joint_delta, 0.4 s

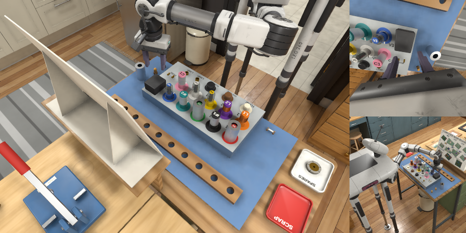R joints -32 109 83 103 70 93 83, 683 -185 1015, -1 0 -100, 40 -92 -1, 51. Torso joints 613. Base. Camera 1123 299 1572, -45 -39 -80, -66 75 0

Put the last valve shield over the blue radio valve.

R634481564453533455375500 B500500500
